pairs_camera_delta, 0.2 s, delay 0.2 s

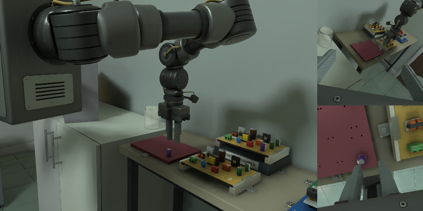R 51 114 917, 0 98 22, 65 17 -74, 27. L -429 -193 1118, 94 34 -10, -12 3 -99, 110. Base. Camera 387, 3 -98 -21

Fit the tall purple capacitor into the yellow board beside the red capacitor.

R: position x=-13 y=+40 z=+23 rotation rx=-0.9 ry=-0.4 rz=+1.7 | L: position x=+0 y=+0 z=+0 | base forward=+0 left=+0 turn_left=+0.0
